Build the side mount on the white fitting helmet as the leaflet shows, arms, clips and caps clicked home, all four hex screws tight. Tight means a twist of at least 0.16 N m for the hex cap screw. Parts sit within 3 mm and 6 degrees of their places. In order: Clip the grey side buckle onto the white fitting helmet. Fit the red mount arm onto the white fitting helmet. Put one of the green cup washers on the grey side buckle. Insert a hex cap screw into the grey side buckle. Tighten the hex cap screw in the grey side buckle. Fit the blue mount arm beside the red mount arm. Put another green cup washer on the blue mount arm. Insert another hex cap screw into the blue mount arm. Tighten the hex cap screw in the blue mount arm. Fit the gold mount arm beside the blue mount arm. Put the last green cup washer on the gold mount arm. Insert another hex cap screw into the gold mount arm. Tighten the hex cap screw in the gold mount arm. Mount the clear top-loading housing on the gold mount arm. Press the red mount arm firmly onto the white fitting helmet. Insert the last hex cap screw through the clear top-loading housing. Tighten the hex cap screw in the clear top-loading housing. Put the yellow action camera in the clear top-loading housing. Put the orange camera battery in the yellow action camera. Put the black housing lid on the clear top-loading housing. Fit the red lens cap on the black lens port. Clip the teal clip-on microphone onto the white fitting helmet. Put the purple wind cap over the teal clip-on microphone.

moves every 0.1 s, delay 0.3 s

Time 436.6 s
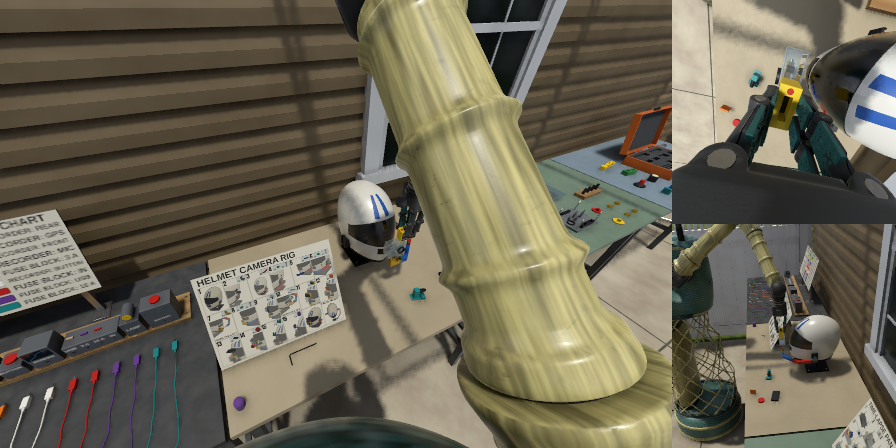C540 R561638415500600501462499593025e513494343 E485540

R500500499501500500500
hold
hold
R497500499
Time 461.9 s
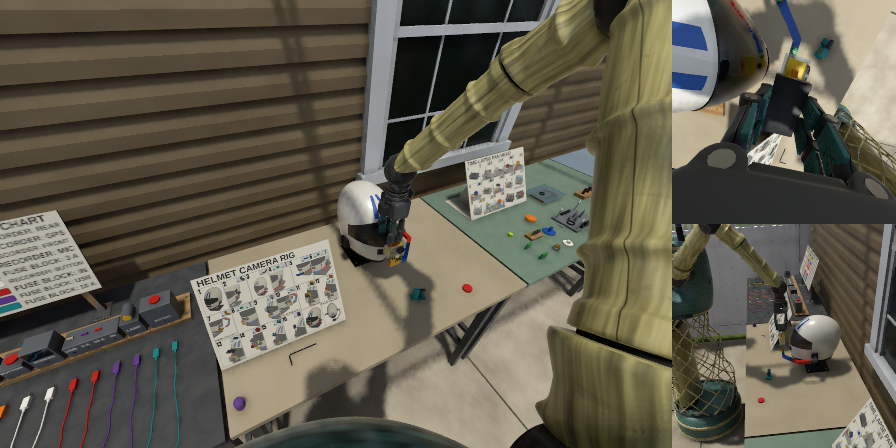C540 R545642409501600500542499409039e587492344 E485540

R510509504
R506508502500500501500
R503505500
R501502500
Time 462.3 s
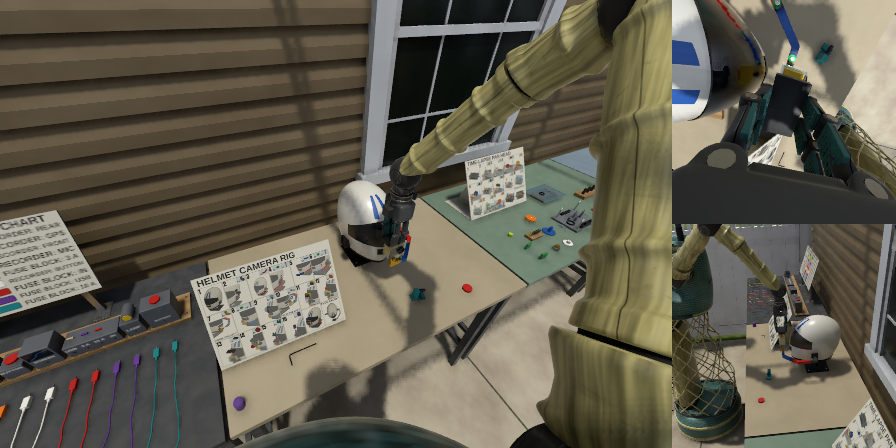C540 R549645411499600501542501409039e590495345 E485540

R500500500
hold
hold
R499500499
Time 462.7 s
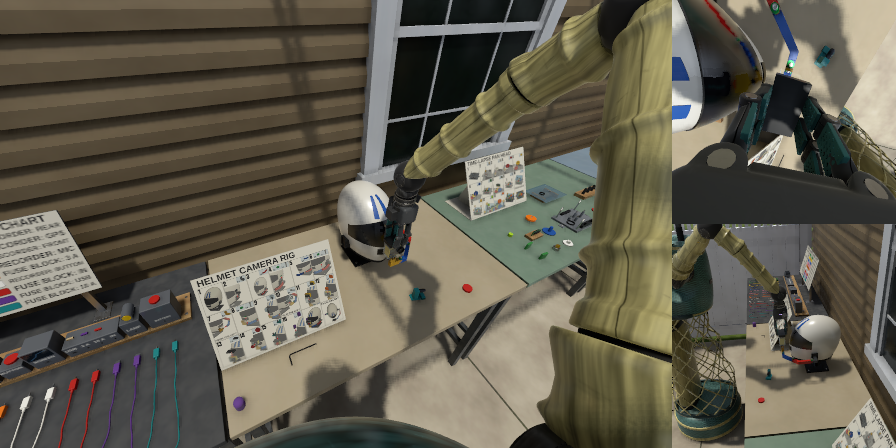C540 R551648412498600501542501409039e592497346 E485540

R499502499
R500503500
R500504500
R500504500
R500499500
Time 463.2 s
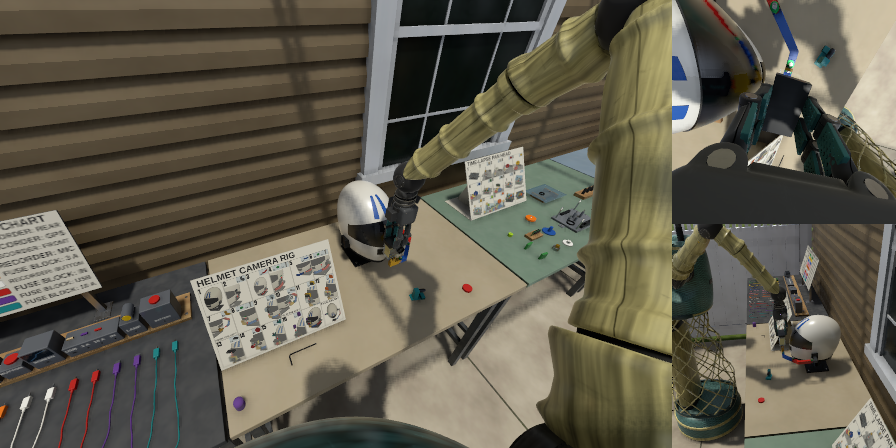C540 R551648411498600501542501409039e591497346 E485540

hold
hold
hold
hold
